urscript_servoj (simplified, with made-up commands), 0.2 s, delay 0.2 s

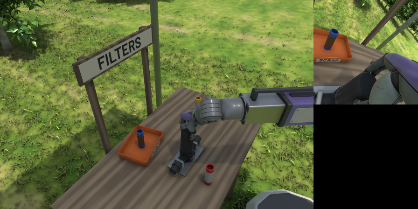R joints -29 92 96 -35 -80 74, 647 222 1020, 0 1 -100, 74 -67 0, 48, tips 13 16 122, 24 79 123, 6 79 123, -8 28 65, -17 31 57. Torso joints 703. Base. Camera 444 841 1688, 38 -69 -62, -89 -44 -5
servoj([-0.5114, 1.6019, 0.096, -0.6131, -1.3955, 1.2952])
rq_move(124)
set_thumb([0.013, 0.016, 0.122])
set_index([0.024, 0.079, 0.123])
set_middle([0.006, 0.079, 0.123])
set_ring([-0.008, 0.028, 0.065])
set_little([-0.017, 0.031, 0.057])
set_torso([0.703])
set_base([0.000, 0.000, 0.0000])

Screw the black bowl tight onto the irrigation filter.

servoj([-0.5300, 1.6000, 0.142, -0.6409, -1.6568, 1.6459])
rq_move(166)
set_thumb([0.019, 0.049, 0.112])
set_index([0.022, 0.062, 0.121])
set_middle([0.006, 0.060, 0.118])
set_ring([-0.008, 0.029, 0.064])
set_little([-0.016, 0.031, 0.058])
set_base([0.000, 0.000, -0.0002])
